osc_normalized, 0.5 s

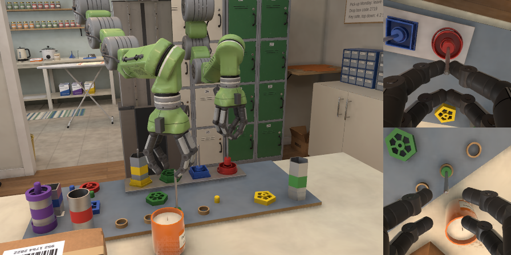R 676 -31 1016, 0 0 -100, 59 81 0, 32, tips 19 -23 146, 18 25 146, -18 24 147, -18 -25 146. L 475 190 1013, 0 0 -100, -19 98 0, 0, tips 18 8 146, 18 -9 147, -18 -6 145, -18 5 146. Base. Camera 1380 -141 1335, -93 21 -30, 23 97 -3

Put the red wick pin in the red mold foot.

[0.002, -0.006, -0.131, -0.003, 0.003, 0.000, 0.70, 0.000, 0.007, -0.003, 0.000, -0.019, -0.004, 0.000, -0.015, -0.007, 0.000, 0.024, -0.005, 0.001, -0.003, -0.091, 0.000, 0.000, 0.000, 1.00, 0.000, 0.000, 0.000, 0.000, 0.000, 0.000, 0.000, 0.000, 0.000, 0.000, 0.000, 0.000, 0.000, 0.000, 0.000]
